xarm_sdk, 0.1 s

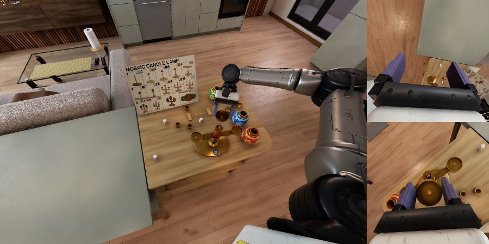R 366 -417 245, -41 57 -71, 82 58 0, 57. L 420 310 445, 0 0 -100, 93 -36 0, 94. Base. Camera 212 -46 748, 40 -36 -84, -66 -75 0
right.set_servo_cartesian([366.4, -417.3, 245.0, -179.8, -44.8, 125.2])
right.set_gripper_position(517)
left.set_servo_cartesian([420.1, 310.3, 444.7, 179.9, 0.0, 68.8])
left.set_gripper_position(850)
base.move(0.0, 0.0, 0.0)

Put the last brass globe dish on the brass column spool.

right.set_servo_cartesian([359.8, -408.9, 244.5, -179.8, -44.8, 125.2])
right.set_gripper_position(427)
base.move(0.1, 0.1, 0.0)
